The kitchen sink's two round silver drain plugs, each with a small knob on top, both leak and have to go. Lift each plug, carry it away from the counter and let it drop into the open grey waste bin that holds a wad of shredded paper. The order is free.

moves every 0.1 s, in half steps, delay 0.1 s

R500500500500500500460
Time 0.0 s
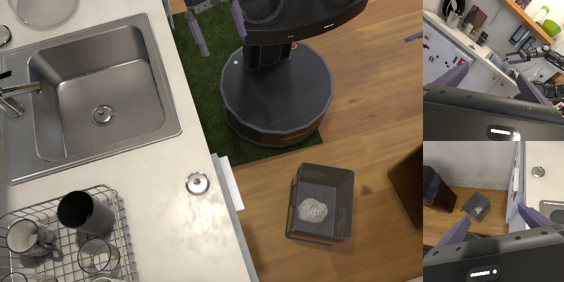C568 R497693399531576442418490443110e499642519 L610688412407507463463458583110e668650514

R496504486500502500460
R490510465502504499460
R485516444504506498500
R479520426504508498500
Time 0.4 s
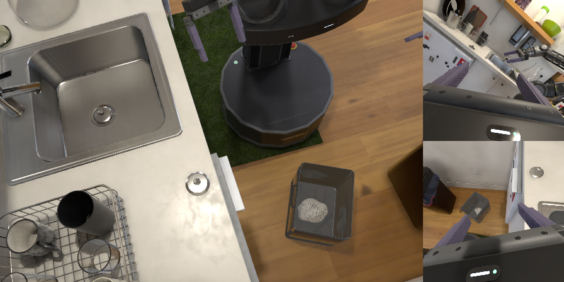C568 R496695392530576443417492445103e496636512 L610688412408507463463458583110e668650515

R476524413502510499460
R474526404502512499468
R474526403502512499500
R474526403502512499500
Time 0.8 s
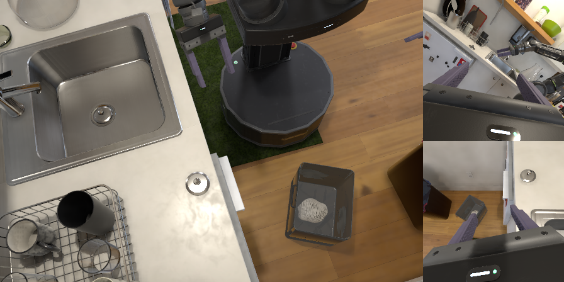C568 R491700374527578443413494451071e491629496 L610688412408507463463458583110e668650515

R473526401504512498500
R473526401504514498500
R473526401502514499500
R474526403502512499500
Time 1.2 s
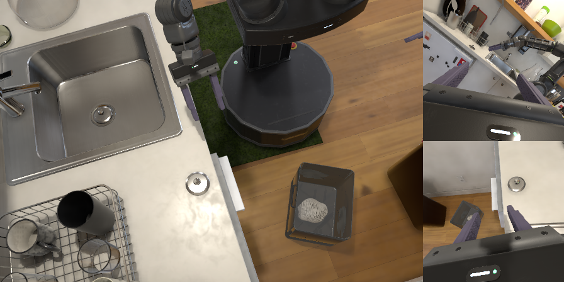C568 R485706352523580444409497458062e487624471 L610688412408507463463458583110e668650515

R474526403502514499500
R473524401502514499500
R476522408502512499500
R477520421502512499500
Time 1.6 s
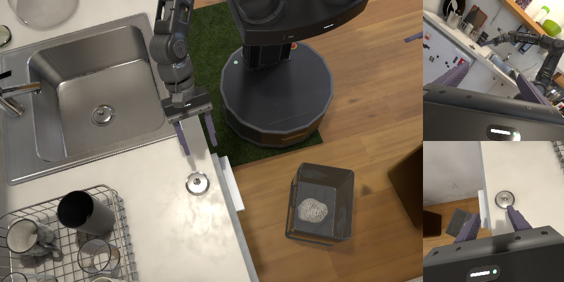C568 R480712330519581445406499467062e487627447 L610688412408507463463458583110e668650515

R481516436500510500500
R486510456500506500500
R492504475
R496500491497502499500
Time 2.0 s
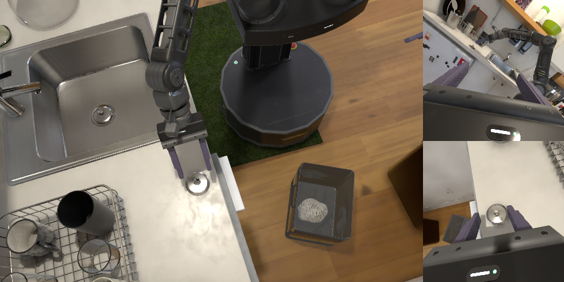C568 R476716317516582446404500472062e488632432 L610688411408507463463457583110e668650515

hold
hold
hold
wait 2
R500498504
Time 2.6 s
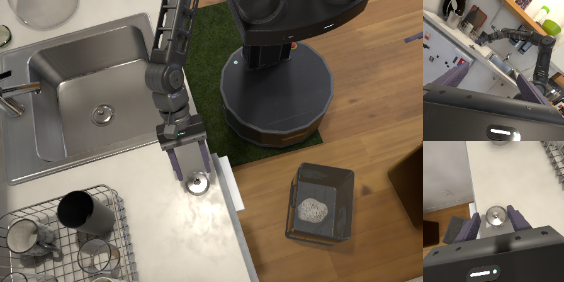C568 R476716316516582445404500473062e488633431 L610688411407507463463457583110e668650515

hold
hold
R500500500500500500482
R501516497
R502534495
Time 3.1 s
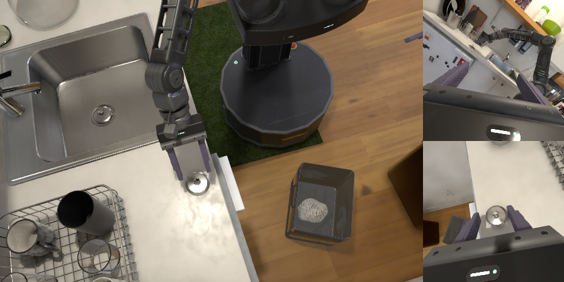C568 R476716317516582445404500473062e488633431 L610688411407507463463458583110e669650515

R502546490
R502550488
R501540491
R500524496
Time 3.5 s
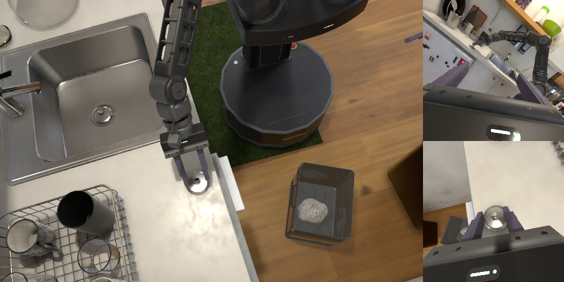C568 R477727314516582445404501473044e487637425 L610688411407507463463457583110e668650515

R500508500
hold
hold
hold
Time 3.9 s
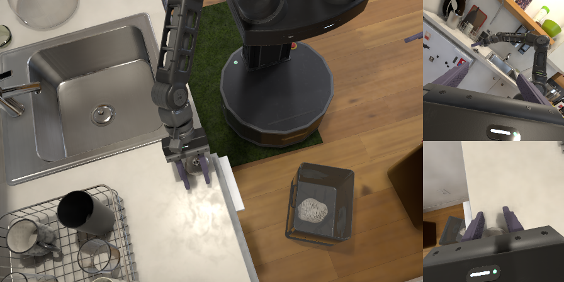C568 R477728313516582445404500473044e487637425 L610688411407507463463458583110e669650515

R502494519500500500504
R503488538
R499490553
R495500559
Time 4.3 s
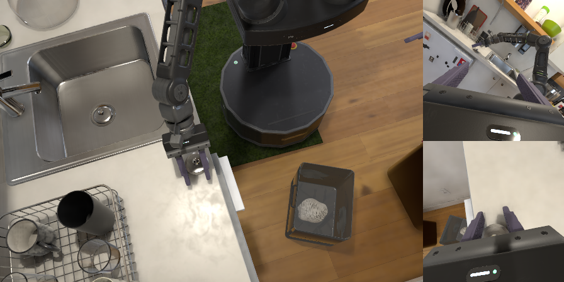C568 R477727317516582445404500473044e487635428 L610688411407507463463457583110e669650515

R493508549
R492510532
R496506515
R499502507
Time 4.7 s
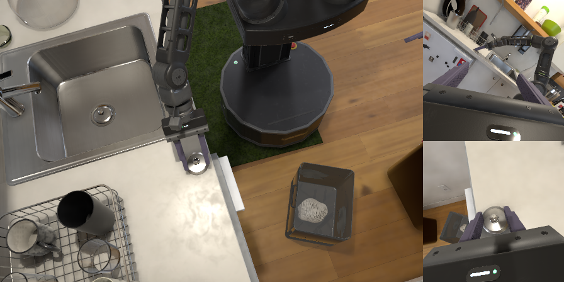C568 R476728327516582444404500473048e486631436 L610688412407507463463458583110e669650514

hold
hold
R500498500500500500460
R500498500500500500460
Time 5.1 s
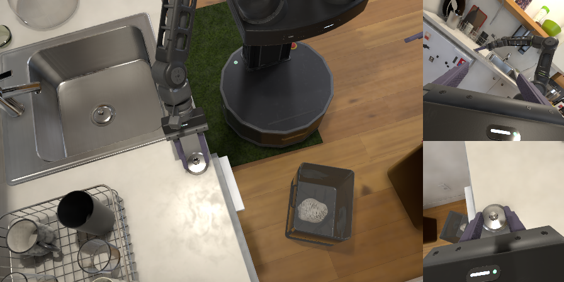C568 R476729328516582445404500473048e486631436 L610688411407507463463458583110e669650514

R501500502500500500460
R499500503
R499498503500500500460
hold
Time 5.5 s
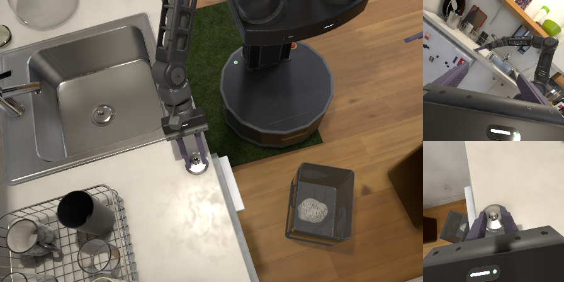C568 R476729328516582445404500473027e486631436 L610688411407507463463458583110e669650515

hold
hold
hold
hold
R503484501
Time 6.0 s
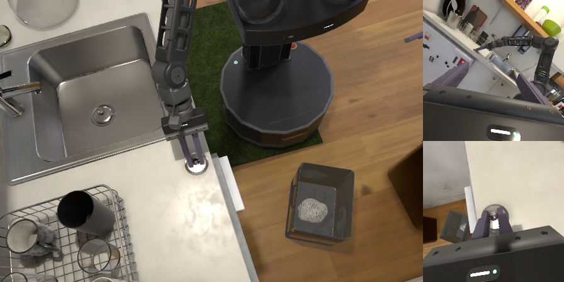C568 R476729328516582445404500473019e486631436 L610688411407507463463458583110e669650515

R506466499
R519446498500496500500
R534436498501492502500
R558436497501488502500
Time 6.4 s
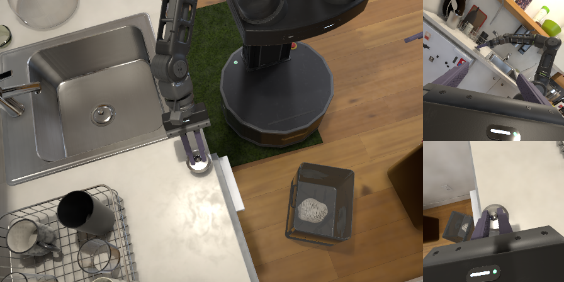C568 R480718327517582446405500470019e487629440 L610688411407507463463458583110e669650514

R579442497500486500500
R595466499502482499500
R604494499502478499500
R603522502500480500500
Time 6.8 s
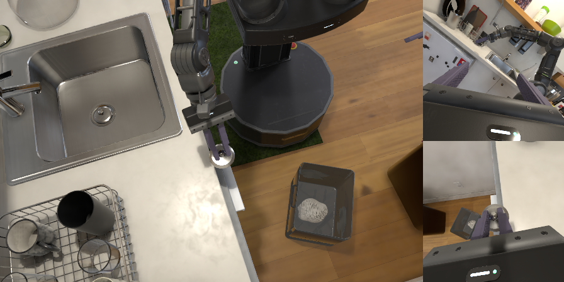C568 R500711327524583449410500457019e490628441 L610688412407507463463458583110e669650515

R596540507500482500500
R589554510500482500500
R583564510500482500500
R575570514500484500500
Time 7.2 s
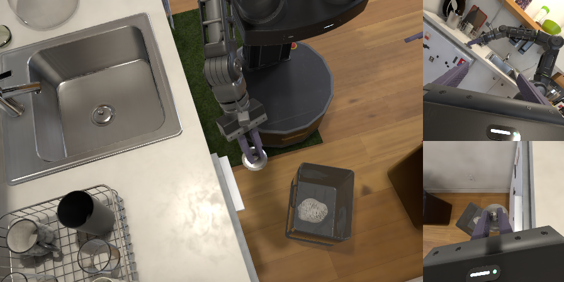C568 R521722328530583453417500445019e493629435 L610688411407507463463458583110e668650515

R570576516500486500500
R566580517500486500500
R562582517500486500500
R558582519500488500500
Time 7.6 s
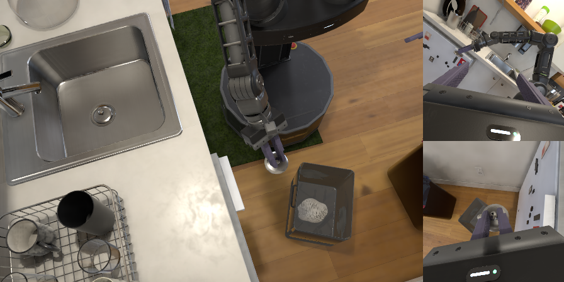C568 R534738331534583457422500437019e495632429 L610688411407507463463458583110e668650515

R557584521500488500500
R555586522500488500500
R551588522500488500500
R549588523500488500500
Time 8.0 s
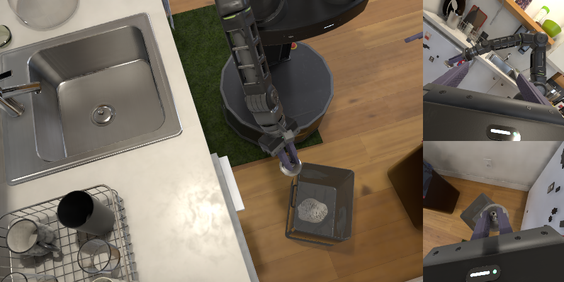C568 R547758335538584461429500430019e497639417 L610688411408507463463458583110e668650515

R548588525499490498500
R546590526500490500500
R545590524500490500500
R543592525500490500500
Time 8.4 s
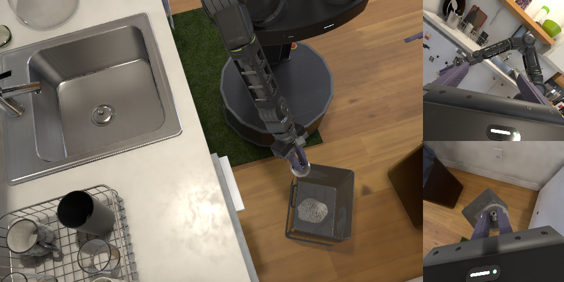C568 R558778340541584465435500424019e497652405 L610688412408507463463458583110e668650515

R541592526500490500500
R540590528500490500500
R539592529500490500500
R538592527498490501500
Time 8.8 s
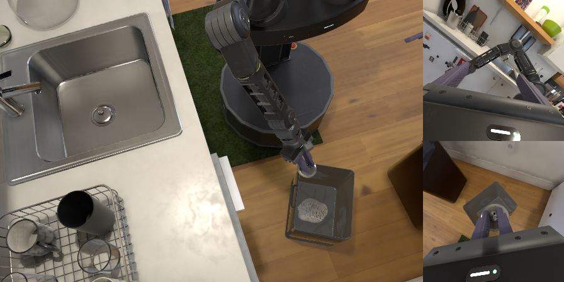C568 R568799346543584469441500419019e499669396 L610688411408507463463458583110e668650515

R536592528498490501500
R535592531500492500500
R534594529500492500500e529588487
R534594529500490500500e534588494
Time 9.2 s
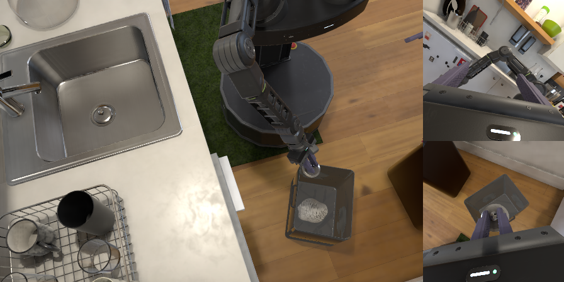C568 R576821352545585472447500415019e503689390 L610688411408507463463458583110e668650515

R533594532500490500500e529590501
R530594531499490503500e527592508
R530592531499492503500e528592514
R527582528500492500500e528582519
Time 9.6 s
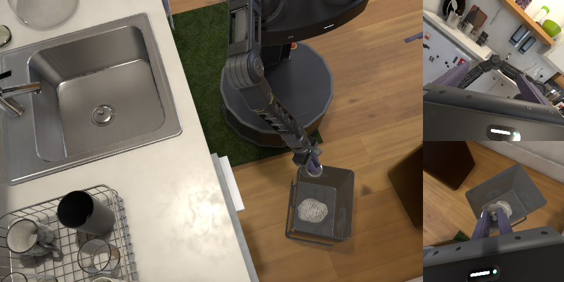C568 R584842359546585476454500411019e510710390 L610688411407507463463458583110e668650515

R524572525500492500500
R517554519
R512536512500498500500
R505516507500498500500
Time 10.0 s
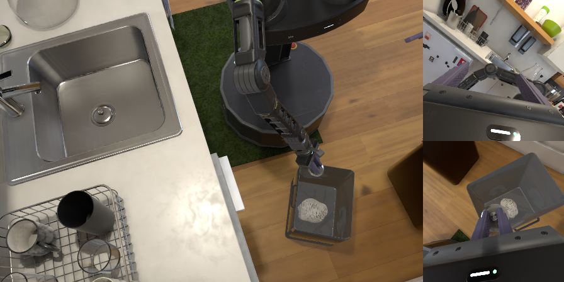C568 R589857364547585478458500409019e516725395 L610688412407507463463458583110e668650515

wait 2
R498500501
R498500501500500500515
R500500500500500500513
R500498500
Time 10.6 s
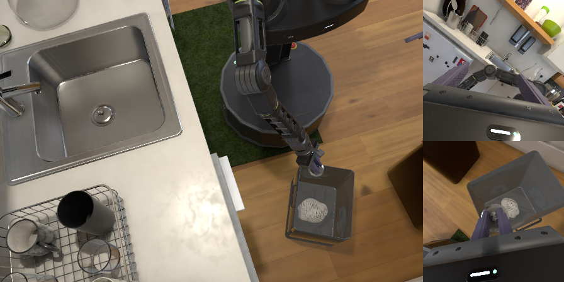C568 R589858364547585478459500409019e517728396 L610688412407507463463458583110e668650515

hold
hold
hold
R498496501499500498530
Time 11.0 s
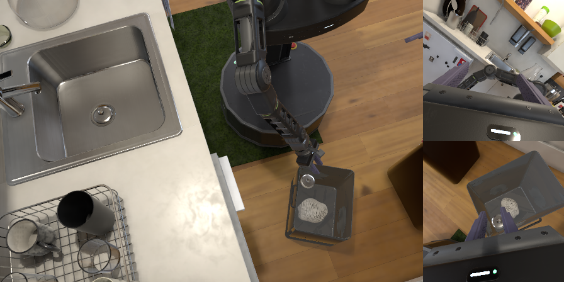C568 R590858364547585478459500409032e517728396 L610688412407507463463458583110e668650515

R491478495499502498500
R483458486500504500500
R476438480500506500500
R473422477500508500500
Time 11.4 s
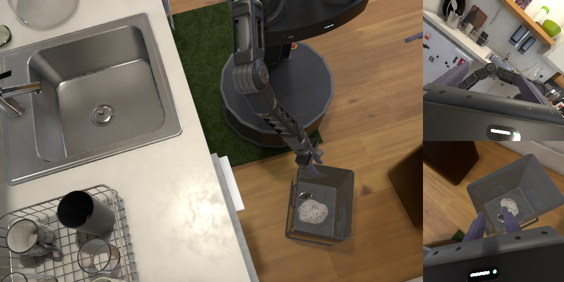C568 R588853362547585477457500410043e514723394 L610688412407507463463458583110e668650515

R467410475500510500500
R464404472500510500500
R464402472500510500500
R464402472499510498500
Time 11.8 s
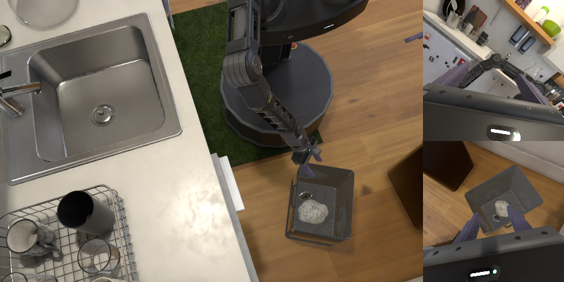C568 R581834357545585474451499413062e508704390 L610688412407507463464457583110e668650515

R462402473499510498500
R462402473502510499500
R462402473502510499500
R462402473500510500500
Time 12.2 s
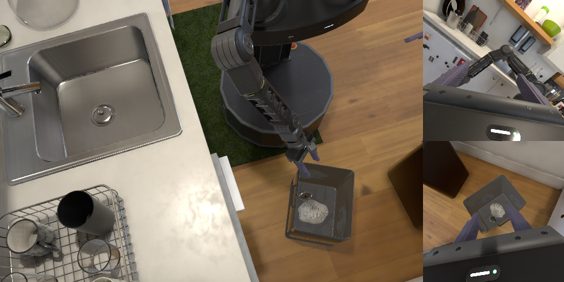C568 R572812351544585470444499417062e501683391 L610688412407507463464458583110e668650515

R460402473500510500500
R459404474500510500500
R457404475500510500500
R455404476500510500500
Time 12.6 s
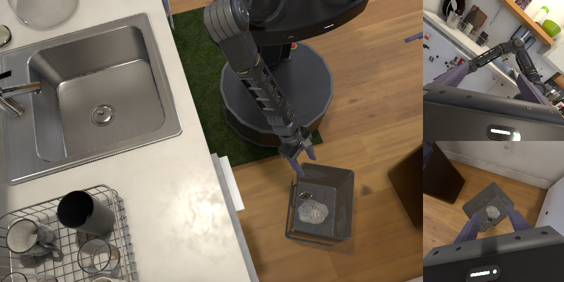C568 R563790344541585466437499422062e498663399 L610688412407507463464457583110e668650515

R450406474500512500500
R448408474500512500500
R446410475499512498500e496442552
R444410476501512497500e494448553
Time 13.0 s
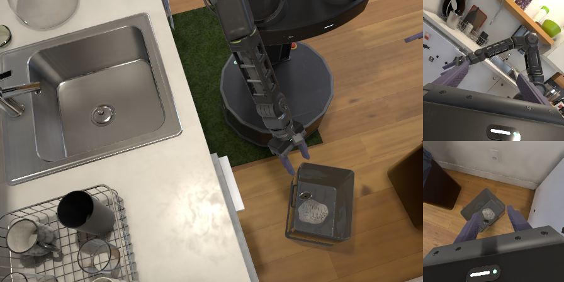C568 R552769339538584462431499428062e498646410 L610688412407507463464457583110e668650515

R439412478500512500500e499452553
R436414482500514500500e499458553
R430418484500516500500e496466552
R426422484500516500500e493472549
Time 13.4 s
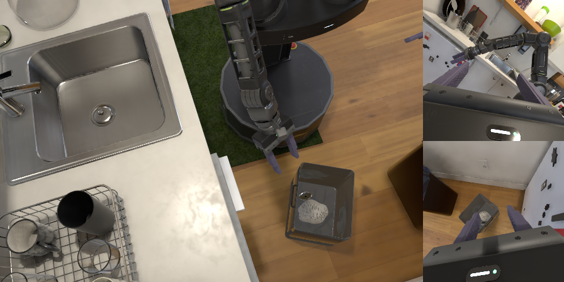C568 R539750334535584458424500435062e497635422 L610688412407507463464458583110e669650514

R422424485500516500500e488476544
R419428489500516500500e486480543
R414434493500518500500
R410438497500520500500
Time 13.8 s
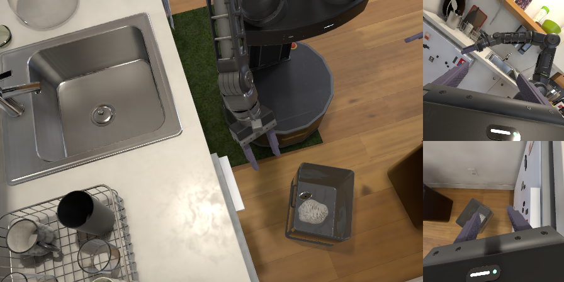C568 R520731330529584453415500447062e493629435 L610688411407507463464457583110e668650514

R405442501501520502500
R402448505501520502500
R399456508498520501500
R397462513498522501500
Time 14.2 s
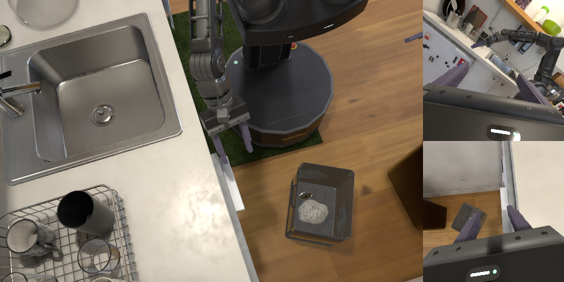C568 R501720331522584450409500459062e491627441 L610688412407507463464458583110e668650514

R397468518500522500500
R394474521500522500500
R394480526500522500500
R393488530500522500500
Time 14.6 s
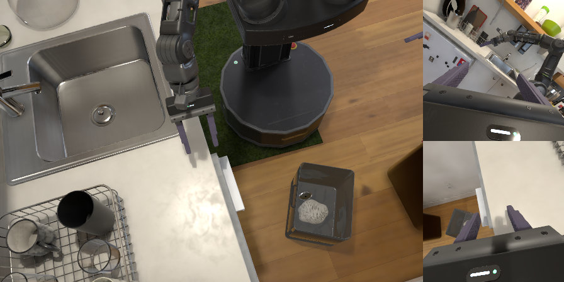C568 R478712334514583446403500475062e487626448 L610688412407507463463458583110e668650514

R395494534500522500500
R396500538500524500500
R398508541498524501500
R400514545499522503500
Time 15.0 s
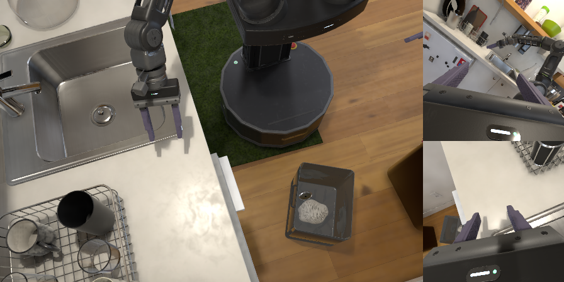C568 R454711341504583445400500493062e486626451 L610688412407507463463458583110e668650514

R403522548500522500500
R406528551500522500500
R410534554501522502500
R413538557498520501500
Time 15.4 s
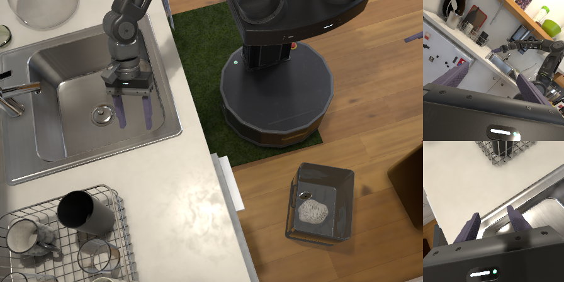C568 R433715352495583445400500510062e484627451 L610688412407507463463458583110e668650514

R418546557498520501500
R422550557500520500500
R427556559500518500500
R430558560499518503500
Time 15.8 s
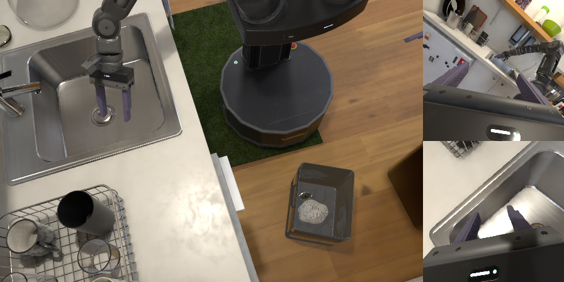C568 R412727366486583446404501527062e481630445 L610688412407507463463458583110e668650515

R434562561499518503500
R439568561500518500500
R443572559500516500500
R446570558499516503500
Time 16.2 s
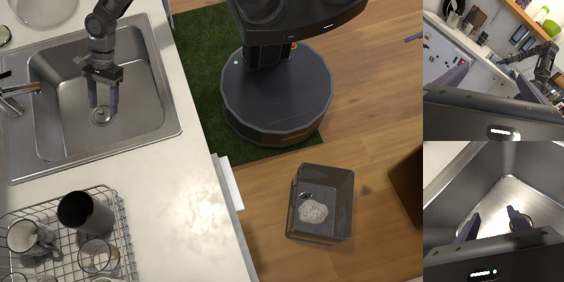C568 R399740378479583448407500538062e477634440 L610688412407507463463458583110e668650515

R453564553499514503500
R461558545500512500500
R470544532500508500500
R481528521501506502500
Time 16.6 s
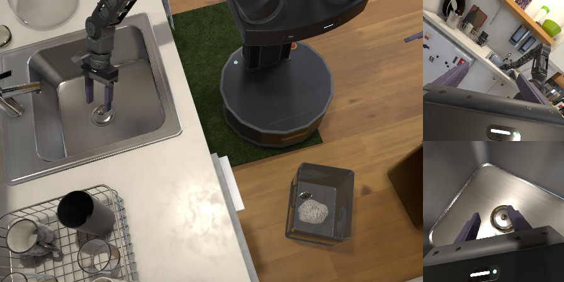C568 R387756390473583450412500548062e467644434 L610688412407507463463458583110e668650514

R489512511
hold
hold
hold
R501500502
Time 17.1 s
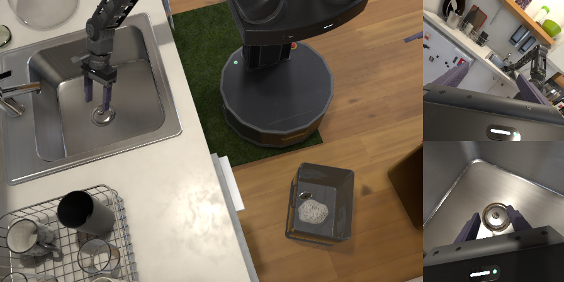C568 R385759392471582451413499550062e466645434 L610688412407507463463458583110e668650514

R501502502500500500482
R499516498
R498532494
R494544492
R495548493
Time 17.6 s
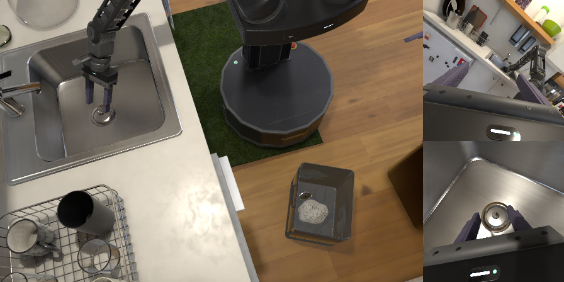C568 R385764391472583451413500550052e464650432 L610688412407507463463458583110e668650515

R498538494498500501500
R498524496
hold
hold
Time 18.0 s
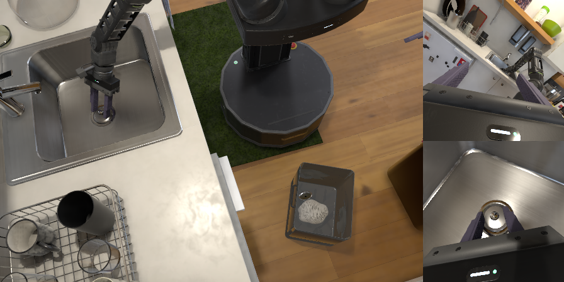C568 R384771390472582451413500550044e461654430 L610688412407507463463458583110e668650514

R501498502
hold
R501500502500500500460
R500500500500500500460
R500498500500500500460
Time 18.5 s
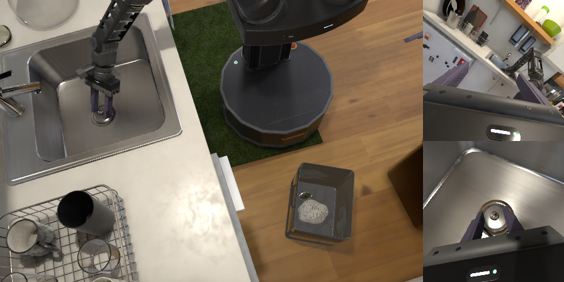C568 R384771390472582451413500550044e461654430 L610688412407507463463458583110e668650514

hold
R501498502500500500466
hold
hold
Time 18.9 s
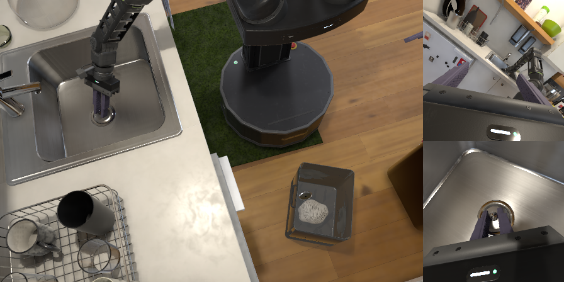C568 R384771390472582451413500550019e461654430 L610688412407507463463458583110e668650514

hold
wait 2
R502482499
R503462497
R507440491500498500500
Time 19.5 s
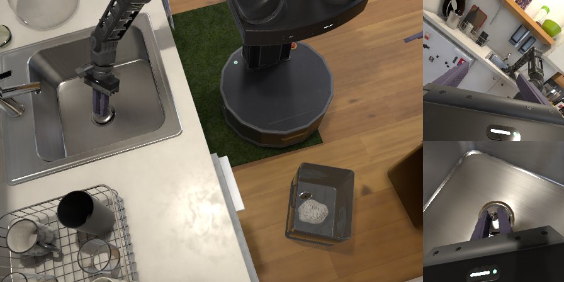C568 R384767389472582451413500550019e463651431 L610688412407507463463458583110e668650514

R513424484500496500500
R522412471500492500500
R531406461500490500500
R540406450499488498500
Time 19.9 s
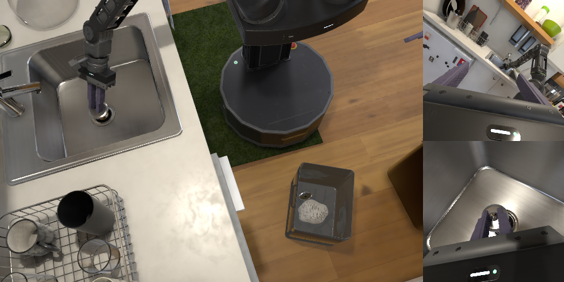C568 R389748383474582449411499545019e471641435 L610688412407507463463458583110e668650514

R546412445501486497500
R553418440502484499500
R559424436500484500500
R564430436500482500500
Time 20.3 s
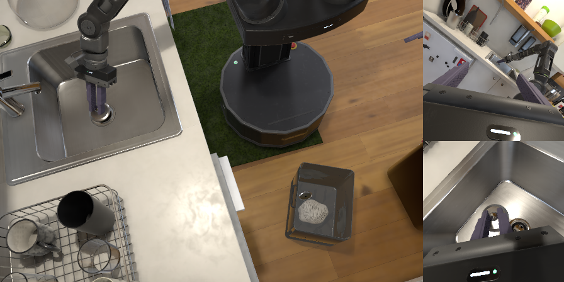C568 R400730370480582447406499535019e479633441 L610688412407507463463458583110e668650514

R570434435500480500500
R575440436499480498500
R579446436499480498500
R584452436500480500500
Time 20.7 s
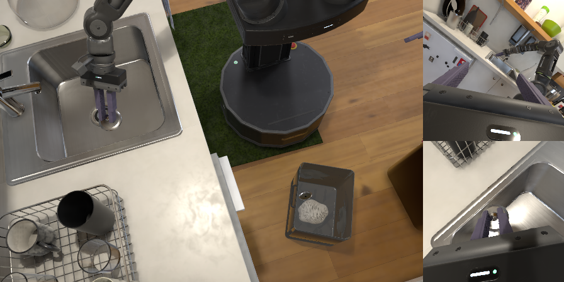C568 R414718357487582445402500522019e482630445 L610688412407507463463458583110e668650514

R589458438500480500500
R590462440499480498500
R593468443499478498500
R598476445500476500500
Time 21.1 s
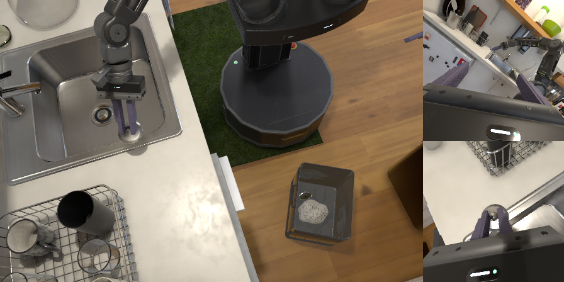C568 R437708341498583444400500504019e485628446 L610688412407507463463458583110e668650514

R601482446498476501500
R605490451499478498500
R605496455499478498500
R606500459500478500500
